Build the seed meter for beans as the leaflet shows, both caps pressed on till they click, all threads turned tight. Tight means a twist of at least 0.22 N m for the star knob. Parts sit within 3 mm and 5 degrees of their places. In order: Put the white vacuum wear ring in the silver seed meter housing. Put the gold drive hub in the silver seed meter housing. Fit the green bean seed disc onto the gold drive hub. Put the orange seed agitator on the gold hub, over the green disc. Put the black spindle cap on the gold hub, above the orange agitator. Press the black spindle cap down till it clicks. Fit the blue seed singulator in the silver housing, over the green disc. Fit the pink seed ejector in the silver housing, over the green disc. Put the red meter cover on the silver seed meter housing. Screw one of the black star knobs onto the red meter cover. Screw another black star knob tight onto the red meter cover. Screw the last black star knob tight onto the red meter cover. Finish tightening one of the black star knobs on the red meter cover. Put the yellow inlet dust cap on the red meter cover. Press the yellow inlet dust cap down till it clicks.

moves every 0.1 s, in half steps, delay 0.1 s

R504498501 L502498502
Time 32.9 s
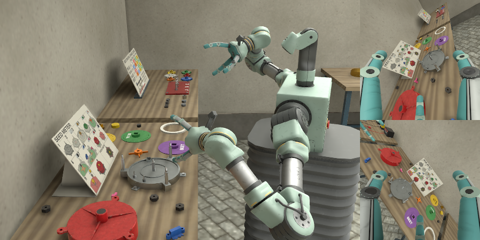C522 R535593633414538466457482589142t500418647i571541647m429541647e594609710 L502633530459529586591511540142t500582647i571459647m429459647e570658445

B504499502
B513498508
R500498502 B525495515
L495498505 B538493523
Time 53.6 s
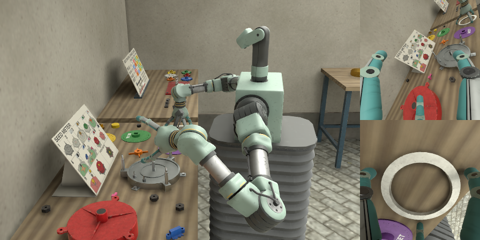C522 R494714734500600500599500487142t500404637i584549638m416548637e564645736 L474633531444529577582511556142t500582647i571459647m429459647e556658460

Rt500511507i487492508m510494507
Rt500511506i489493505m510494507
Rt500508503i498499501m504498502
Rt500505501i489493505m510494504
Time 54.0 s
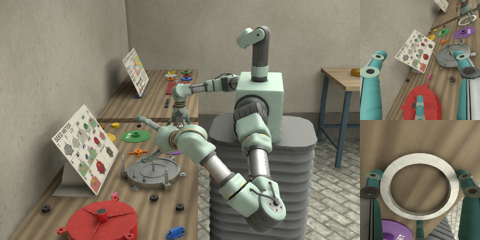C522 R494714734500600500599500487142t500413644i574543644m424543644e564645736 L474633531444529577582511556142t500582647i571459647m429459647e556658460

Rt500513504i476486508m523487507
Rt500521505i465480508m532481508
Rm531483508
hold
hold
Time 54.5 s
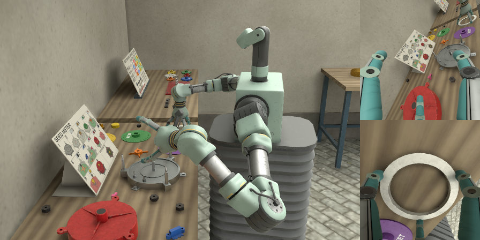C522 R494714734500600500599500487142t500415644i572542645m426542644e564645736 L474633531444529577582511556142t500582647i571459647m429459647e556658460

hold
Rt500521506
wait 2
R502474499
R501444494
R495410475498498501500
R489388449
R483382419500496500500
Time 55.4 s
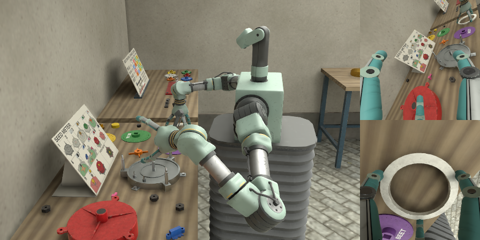C522 R494706732500600500599500487142t500415644i572542645m426542644e564641737 L474633531444529577582511556142t500582647i571459647m429459647e556658460

R478388401
R474400385
R469412375500496500500
R469424368
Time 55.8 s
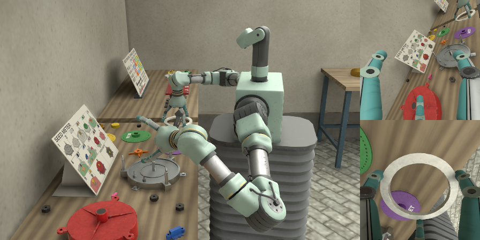C522 R490690718500600500599500489142t500415644i572542645m426542644e556636736 L474633531444529577582511556142t500582647i571459647m429459647e556658460

R468436362
R467450357500498500500
R466464353500498500500t500522506i468482507m530484507
R465476351500496500500
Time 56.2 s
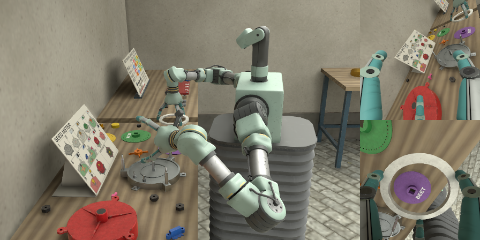C522 R485681697500600500600500490142t500415644i572542645m426542644e543632732 L474633531444529577582511556142t500582647i571459647m429459647e556658460

R464486350
R466492349
R465496347498496501500
R466498349
